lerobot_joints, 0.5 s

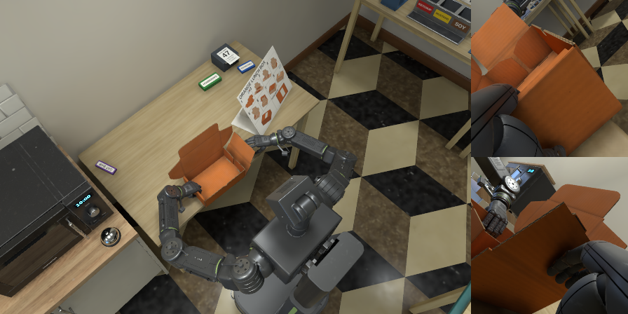R joints 9 53 -21 86 136 -45 -91, 511 -268 858, 38 53 -76, 44 62 65, 70, tips 13 -2 104, 17 81 106, 3 80 105, -10 81 102, -23 80 90. L joints 61 26 -80 60 117 -58 -81, 549 58 802, 0 -17 -99, 9 98 -17, 5, tips 13 -32 103, 17 -49 104, 3 -49 104, -11 -49 102, -23 -54 92. Torso joints 719. Base. Camera -106 399 2437, 36 -33 -87, -70 -71 -2
{"right_j1.pos": 9.5, "right_j2.pos": 53.1, "right_j3.pos": -20.8, "right_j4.pos": 86.0, "right_j5.pos": 136.0, "right_j6.pos": -44.6, "right_j7.pos": -91.2, "right_grip.pos": 86, "right_thumb_x.pos": 12.6, "right_thumb_y.pos": -1.9, "right_thumb_z.pos": 104.2, "right_index_x.pos": 17.3, "right_index_y.pos": 80.7, "right_index_z.pos": 105.6, "right_middle_x.pos": 3.3, "right_middle_y.pos": 80.1, "right_middle_z.pos": 105.0, "right_ring_x.pos": -10.5, "right_ring_y.pos": 81.4, "right_ring_z.pos": 102.5, "right_little_x.pos": -22.9, "right_little_y.pos": 80.0, "right_little_z.pos": 89.8, "left_j1.pos": 61.3, "left_j2.pos": 25.7, "left_j3.pos": -79.6, "left_j4.pos": 59.6, "left_j5.pos": 116.6, "left_j6.pos": -58.2, "left_j7.pos": -81.3, "left_grip.pos": 6, "left_thumb_x.pos": 13.3, "left_thumb_y.pos": -31.9, "left_thumb_z.pos": 102.6, "left_index_x.pos": 17.1, "left_index_y.pos": -49.1, "left_index_z.pos": 103.9, "left_middle_x.pos": 3.1, "left_middle_y.pos": -49.1, "left_middle_z.pos": 104.3, "left_ring_x.pos": -10.9, "left_ring_y.pos": -49.1, "left_ring_z.pos": 101.7, "left_little_x.pos": -22.9, "left_little_y.pos": -53.9, "left_little_z.pos": 91.9, "t1.pos": 719.5, "forward.pos": 0.0, "left.pos": 0.0, "turn_left.pos": 0.0}

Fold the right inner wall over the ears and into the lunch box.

{"right_j1.pos": 23.2, "right_j2.pos": 45.1, "right_j3.pos": -32.2, "right_j4.pos": 84.4, "right_j5.pos": 128.8, "right_j6.pos": -49.2, "right_j7.pos": -86.0, "right_grip.pos": 83, "right_thumb_x.pos": 12.6, "right_thumb_y.pos": 0.3, "right_thumb_z.pos": 104.2, "right_index_x.pos": 17.2, "right_index_y.pos": 79.2, "right_index_z.pos": 104.6, "right_middle_x.pos": 3.3, "right_middle_y.pos": 79.1, "right_middle_z.pos": 105.0, "right_ring_x.pos": -10.5, "right_ring_y.pos": 79.4, "right_ring_z.pos": 102.5, "right_little_x.pos": -23.9, "right_little_y.pos": 80.0, "right_little_z.pos": 89.8, "left_j1.pos": 60.5, "left_j2.pos": 24.6, "left_j3.pos": -79.8, "left_j4.pos": 57.3, "left_j5.pos": 117.2, "left_j6.pos": -58.4, "left_j7.pos": -82.4, "left_grip.pos": 1, "left_thumb_x.pos": 14.5, "left_thumb_y.pos": -46.7, "left_thumb_z.pos": 97.4, "left_index_x.pos": 17.0, "left_index_y.pos": -44.6, "left_index_z.pos": 102.4, "left_middle_x.pos": 3.3, "left_middle_y.pos": -46.5, "left_middle_z.pos": 103.3, "left_ring_x.pos": -10.5, "left_ring_y.pos": -47.8, "left_ring_z.pos": 101.7, "left_little_x.pos": -22.5, "left_little_y.pos": -53.4, "left_little_z.pos": 91.9, "t1.pos": 719.0, "forward.pos": 0.0, "left.pos": 0.0, "turn_left.pos": 0.0}
